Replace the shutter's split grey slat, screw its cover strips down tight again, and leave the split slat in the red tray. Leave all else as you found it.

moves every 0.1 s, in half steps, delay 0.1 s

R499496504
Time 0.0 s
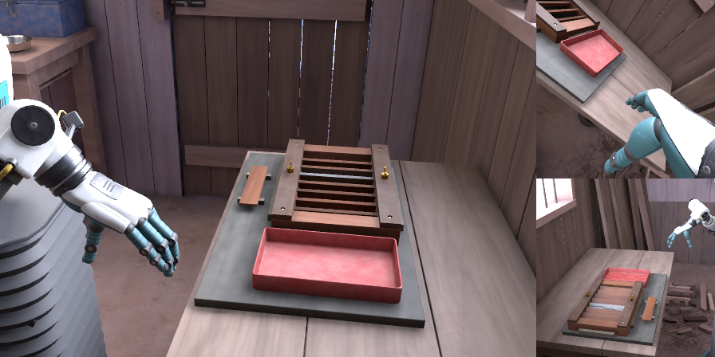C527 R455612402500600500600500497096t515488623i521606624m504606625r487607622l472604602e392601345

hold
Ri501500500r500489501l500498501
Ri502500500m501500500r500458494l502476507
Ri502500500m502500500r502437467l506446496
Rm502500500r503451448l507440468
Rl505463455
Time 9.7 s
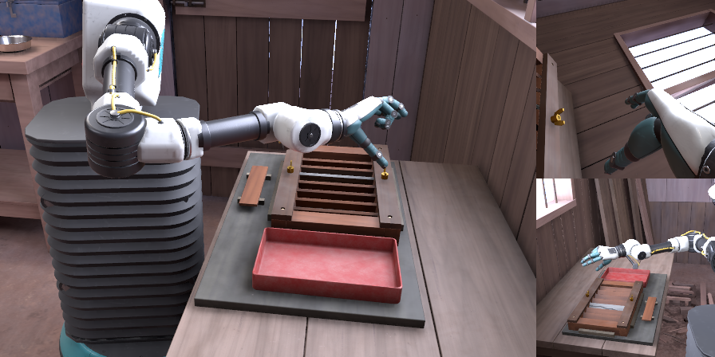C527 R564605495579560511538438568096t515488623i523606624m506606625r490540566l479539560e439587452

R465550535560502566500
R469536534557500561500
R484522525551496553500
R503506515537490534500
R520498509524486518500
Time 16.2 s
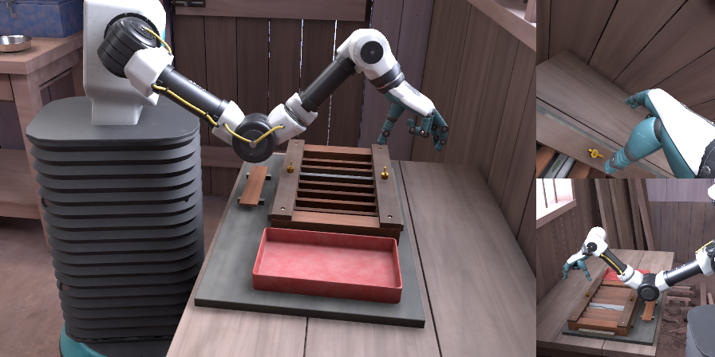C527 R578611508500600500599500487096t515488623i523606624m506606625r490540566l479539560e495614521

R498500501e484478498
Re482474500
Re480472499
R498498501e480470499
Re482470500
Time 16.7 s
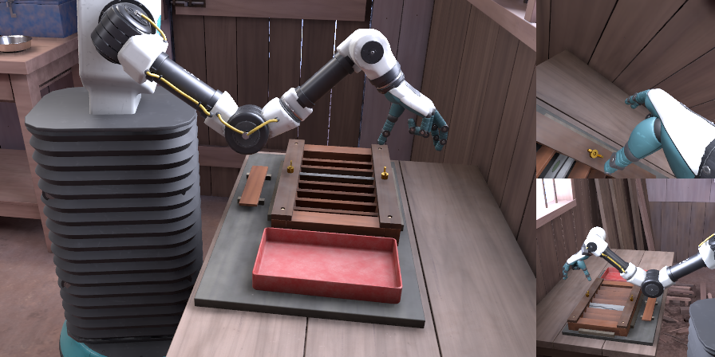C527 R578611508500600500599500487096t515488623i523606624m506606625r490540566l479539560e490609521

Re484472500
R498498501e485476501
Re490480500
R497496503
hold
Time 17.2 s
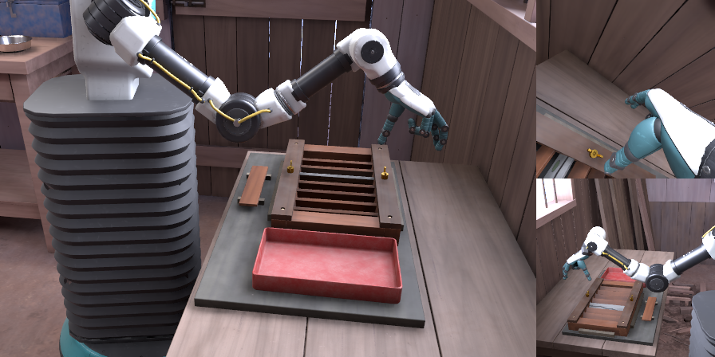C527 R578611508500600500599500487096t515488623i523606624m506606625r490540566l479539560e486602521

hold
hold
hold
hold
R500496502t500501500i500499500m500499500
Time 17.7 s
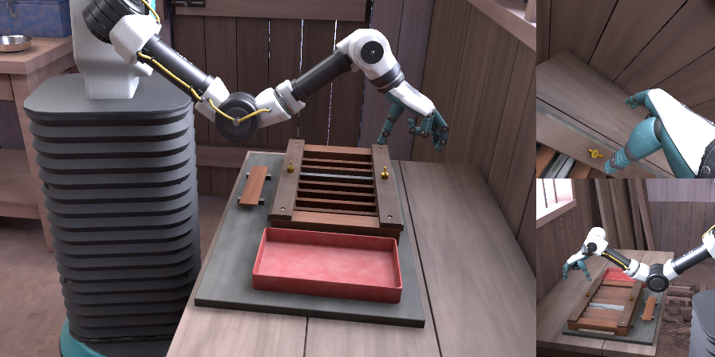C527 R578611508500600500599500487096t515488623i523606624m506606625r490540566l479539560e486602522

R506510501t500505501i500493501m500495500
R514526503
R521540505t500506501m500495500
R523544506t500504501i500498500m500499500
R521538505500500500500t500509502i500496501m500497501r500500498l500500498
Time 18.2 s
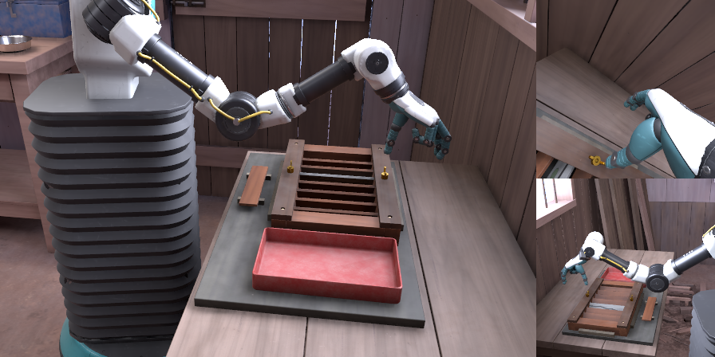C527 R582617509500600500599500487090t515494624i523598625m506601625r490540566l479539560e486602522

R518530504t500501500i501500500m500498500r500499500l501500500
R510514502t500498500
Rt500496499r500500501l500500501
R498496501i500501500
hold
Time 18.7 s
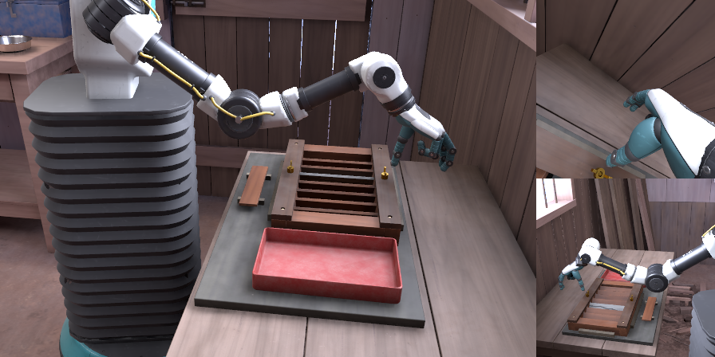C527 R585623509500600500599500488088t515495625i524598625m506598625r490540566l479539560e487602524

hold
R495510503
R495522505
R493528504
R495522505
R494512507
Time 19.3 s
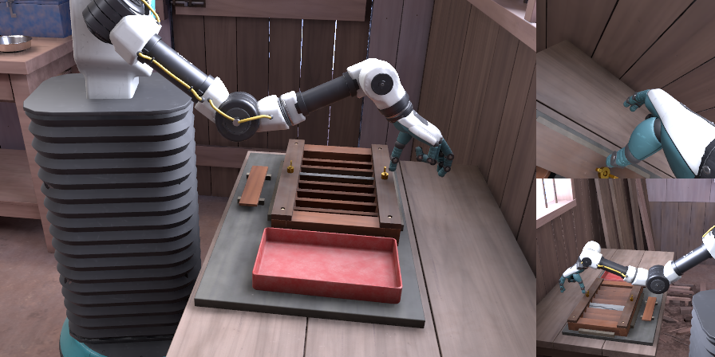C527 R585628509500600500599500487089t515495624i524598625m506599625r490540566l478539560e485604524

R491502510
R491496510
R491496510
R490496508
R490496508t500497499
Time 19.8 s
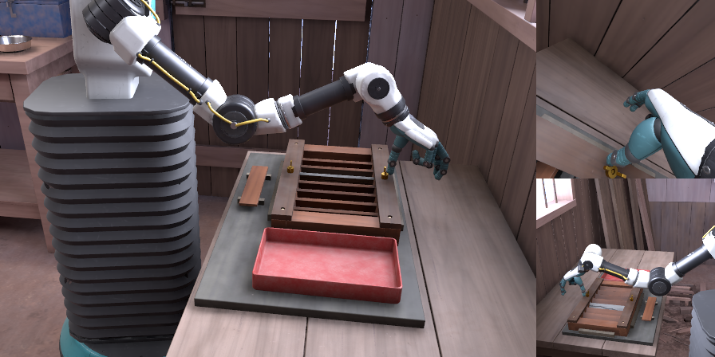C527 R583630511500600500599500487087t515497625i524598625m506599625r490540566l478539560e484605525

R488496507
R488496507t501495499
R486496505t501494499
R487496503t502493499
R485496503t502491499
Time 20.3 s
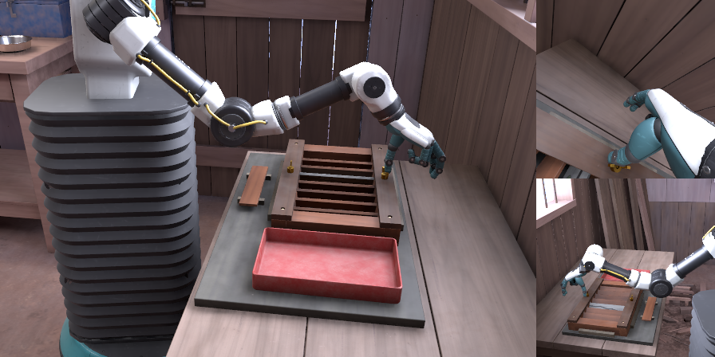C527 R581629512500600500599500488084t514500625i524598625m506599625r490540566l478539560e482607525

R485496501t501490498
R486498497
R487498495
R488498491t498496499
R488496489t497497499
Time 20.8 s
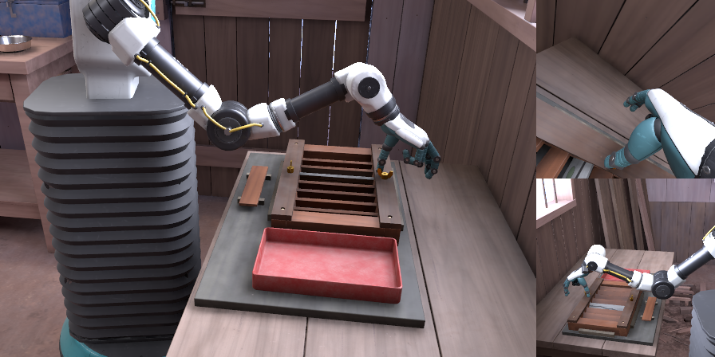C527 R579630512500600500599500487091t517493624i524598625m506599625r490540566l478539560e480609525

R488496483t497498499
R491496479t497499500
R500496475t496500500
R508496475t496501500
R517496481t495503500
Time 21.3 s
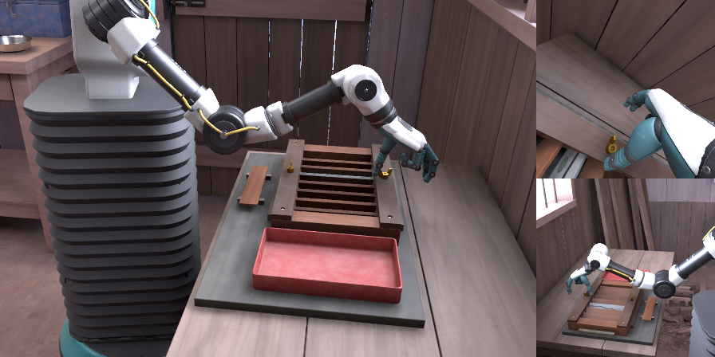C527 R577630508500600500599500487093t517490624i524598625m506599625r490540566l478539560e479610521

R523496489t495504500
R527494500t496505501
R524494510t498506501
R520496521t499506501
R512496526t501507501
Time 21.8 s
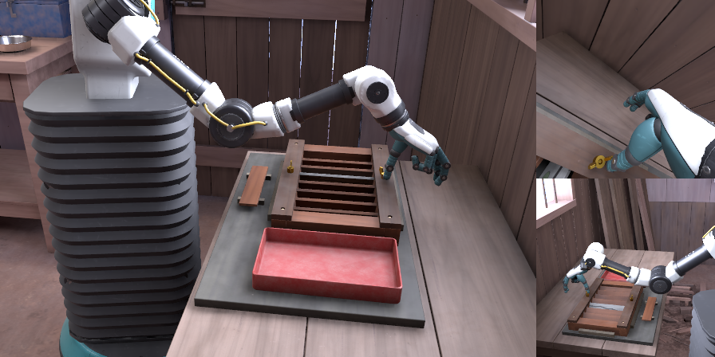C527 R583630505500600500599500487092t512491623i524598625m506599625r490540566l478539560e484605521

R503496530t503506501
R495496530t505505502
R483498527
R476498523t506501501
R470498513t507497500
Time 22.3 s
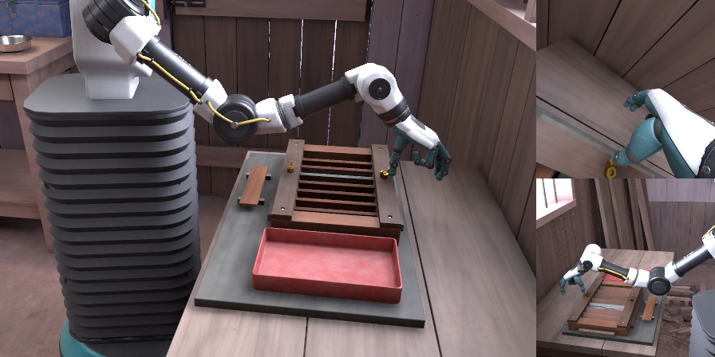C527 R584630511500600500599500488083t510500625i524598625m506599625r490540566l478539560e484605525

R469498503t507494500
R472496489t505493499
R476498482t502491498
R485496478t499491498
R492498480t496492498
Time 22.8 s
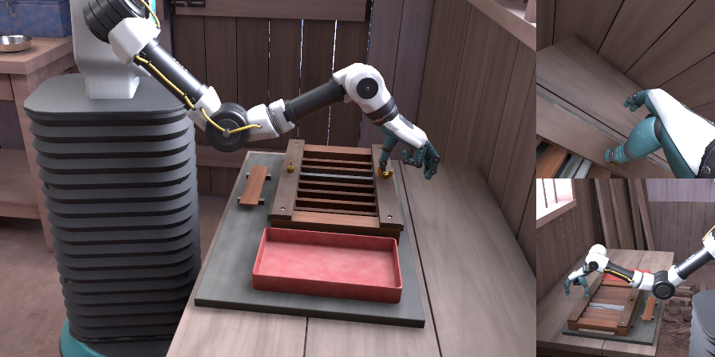C527 R578630511500600500599500487084t521499625i524598625m506599625r490540566l478539560e480610523

R495496485t495493498
Rt493495499
Rt493498499
Rt493500500
Rt494502500
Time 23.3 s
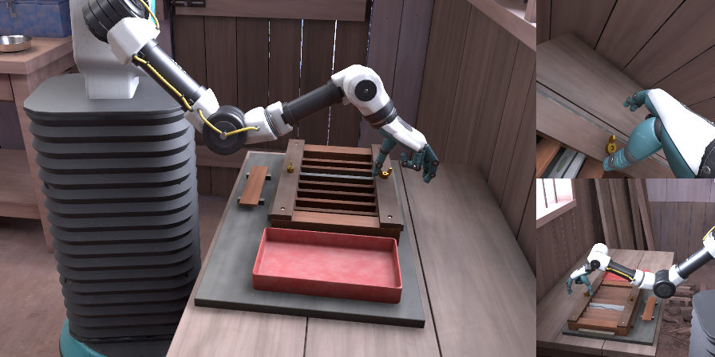C527 R577630508500600500599500487094t518490624i524598625m506599625r490540566l478539560e479610521

Rt495503500
Rt496504500
Rt497504500
hold
Rt498503501
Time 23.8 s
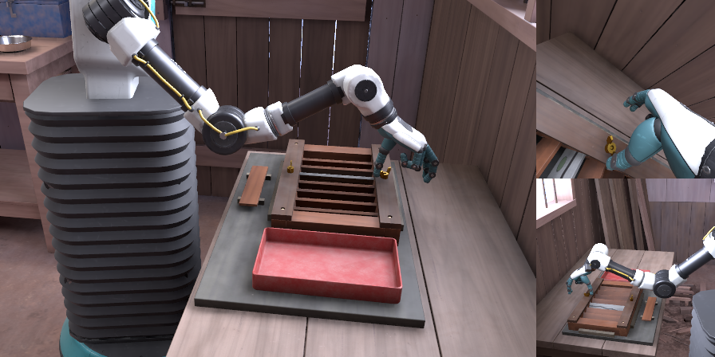C527 R577630508500600500599500487091t514493623i524598625m506599625r490540566l478539560e479610521

Rt499503501
R500496500t499504501
R503498495
R507498487t500504501
R514498485t500505501
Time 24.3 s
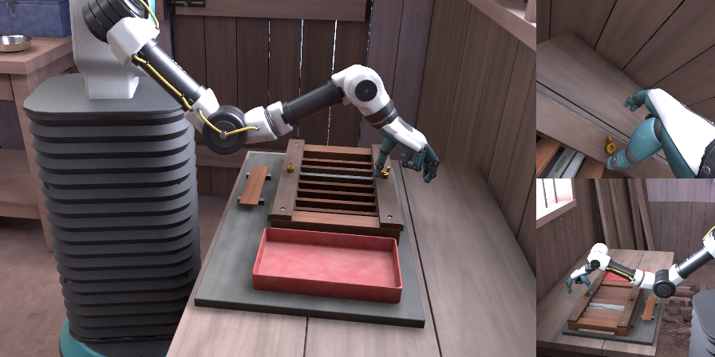C527 R577630507500600500599500487090t513493624i524598625m506599625r490540566l478539560e479610521

R521498489
R525498498
R527496506
R523494518
R514494526t502504501
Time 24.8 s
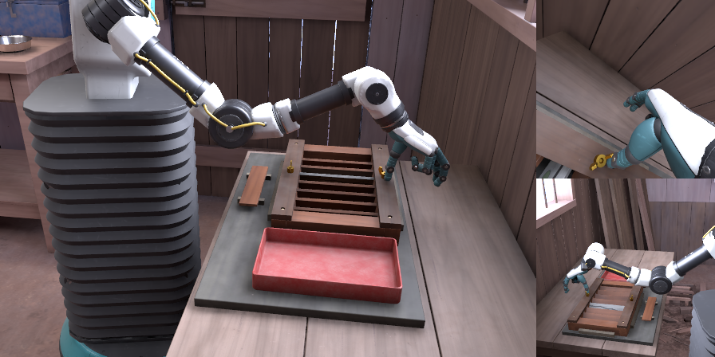C527 R582630505500600500599500487089t513495624i524598625m506599625r490540566l478539560e483605520

R503496530
R495496530t504503501
R485496527
R476496523t505500501
R470498513t506497500
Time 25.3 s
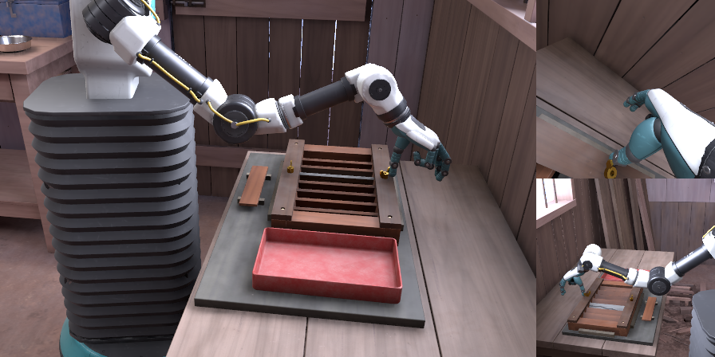C527 R584630511500600500599500488084t512500625i524598625m506599625r490540566l478539560e484605525

R469498503t505495499
R472496489t503493499
R476498482t502490498
R486496474t499490498
R494498472t497492498
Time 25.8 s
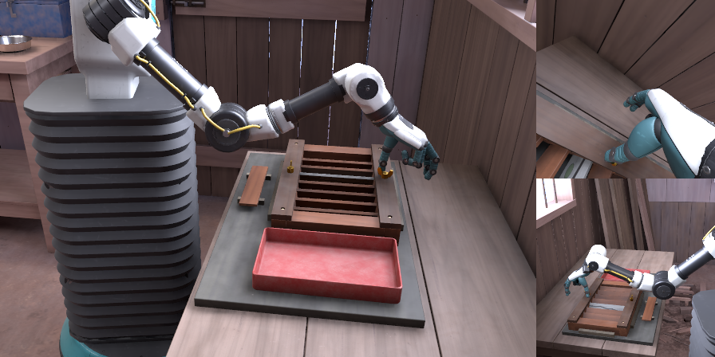C527 R578630511500600500599500487085t520499626i524598625m506599625r490540566l478539560e479610523

R505496470t495494498
R514496477t493497499
R522494485t493500499
R526494494t493503500
R527494506t494505501
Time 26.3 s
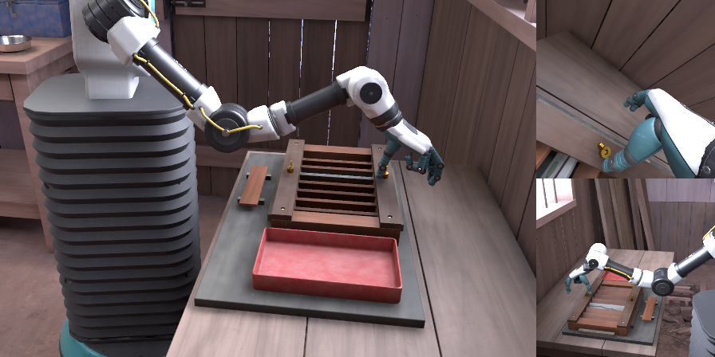C527 R579630505500600500599500487095t518488623i524598625m506599625r490540566l478539560e481608520

R523496518t496505501
R514496526t499506502
R505496530t502507502
R495496532t504507502
R485498529t508505502
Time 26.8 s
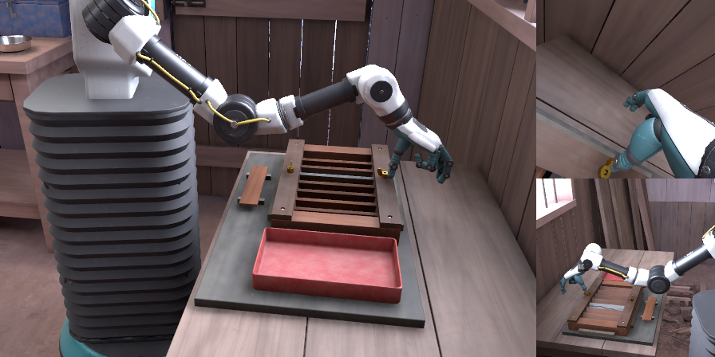C527 R584630508500600500599500488091t507493623i524598625m506599625r490540566l478539560e485604523

R476498525t511502502
R469500517t512499501
R466500504t511494500
R469498491t507492499
R476498480t504490498
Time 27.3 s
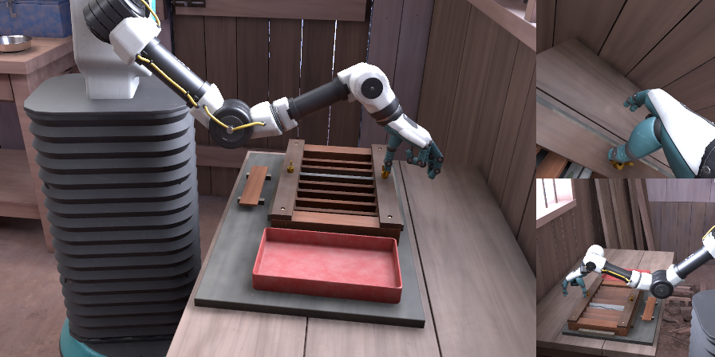C527 R580630513500600500599500488081t517503626i524598625m506599625r490540566l478539560e481609525

R486496474t499492498
R496496472t496493498
R506496473t494494498
R515496479t492496499
R522494485t491500500
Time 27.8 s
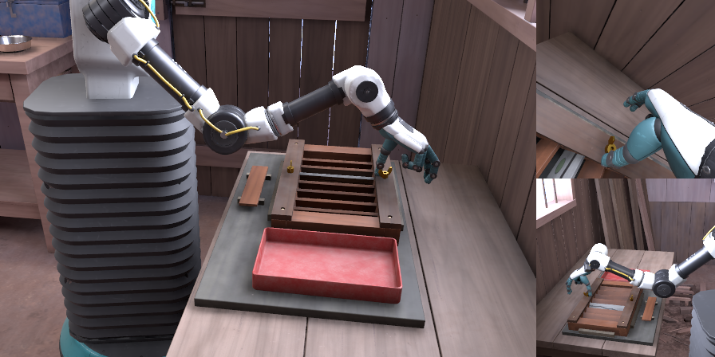C527 R578630507500600500599500487092t522492624i524598625m506599625r490540566l478539560e480609520

R528494496t491503501
R527496506t493506501
R523496518t496508502
R514496526t499509502
R505494530t502508502
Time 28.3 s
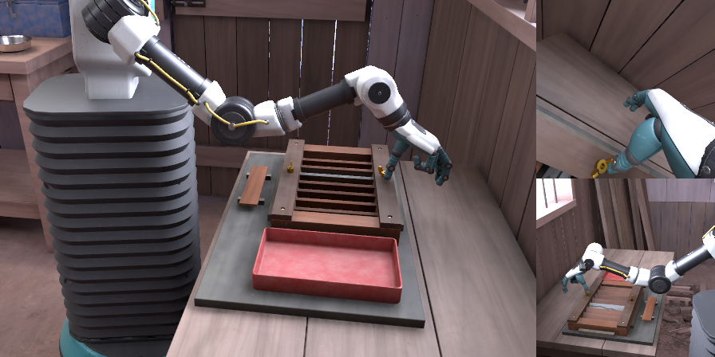C527 R583630506500600500599500487094t510490623i524598625m506599625r490540566l478539560e484605521

R493496531t504507502
R481496526t507505501
R474498523t508503501
R470498513t509498500
R469498503t508494500
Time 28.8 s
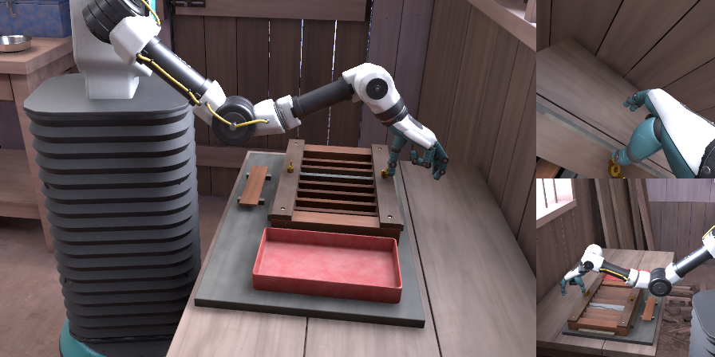C527 R582630512500600500599500488080t511503625i524598625m506599625r490540566l478539560e483606525

R472496489t503493499
R478496480t499496499
R489498479t497497500
R496498481
R502496484t499500500
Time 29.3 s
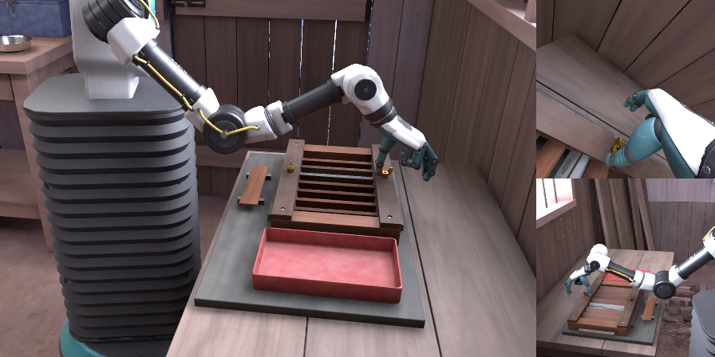C527 R577630509500600500599500488088t516495624i524598625m506599625r490540566l478539560e479610522

R503494488
R501494494
R501494496
hold
R498496500
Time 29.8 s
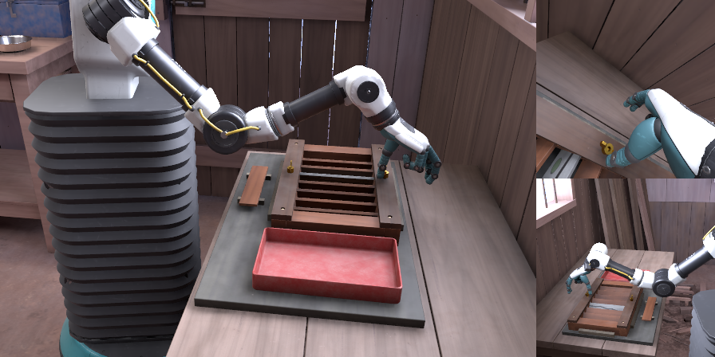C527 R578630506500600500599500488088t515495625i524598625m506599625r490540566l478539560e480609520

hold
hold
R486496507500498500500t500505500i500495500m500495500
R472496512500496500500
R463496518500494500500i500496500m500495500
